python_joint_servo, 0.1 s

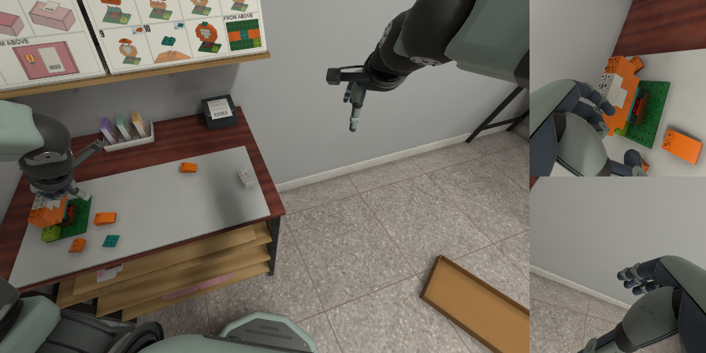R joints 153 14 41 96 46 -22 -11, 550 -116 1104, 0 0 -100, 100 0 0, 81, tips 13 -10 103, 18 89 104, 3 90 105, -11 90 102. L joints 163 27 -18 124 47 -1 40, 353 503 943, 1 -1 -100, -10 -99 1, 29, tips 13 -11 91, 13 -68 91, 5 -36 62, -8 -34 55. Torso joints 673. Base. Camera 128 12 1399, 60 8 -79, 14 -99 0
right.servo_j([2.678, 0.243, 0.722, 1.667, 0.811, -0.381, -0.194])
right.gripper.move(0.081)
right.move_thumb(0.013, -0.010, 0.103)
right.move_index(0.018, 0.089, 0.104)
right.move_middle(0.003, 0.090, 0.105)
right.move_ring(-0.011, 0.090, 0.102)
left.servo_j([2.849, 0.476, -0.310, 2.161, 0.828, -0.022, 0.700])
left.gripper.move(0.029)
left.move_thumb(0.013, -0.011, 0.091)
left.move_index(0.013, -0.068, 0.091)
left.move_middle(0.005, -0.036, 0.062)
left.move_ring(-0.008, -0.034, 0.055)
torso.move(0.673)
base.move(0.000, 0.000, 0.000)

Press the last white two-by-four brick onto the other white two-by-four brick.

right.servo_j([2.679, 0.244, 0.723, 1.668, 0.811, -0.380, -0.193])
left.servo_j([2.847, 0.466, -0.246, 2.246, 0.749, 0.096, 0.575])
left.move_thumb(0.013, -0.011, 0.090)
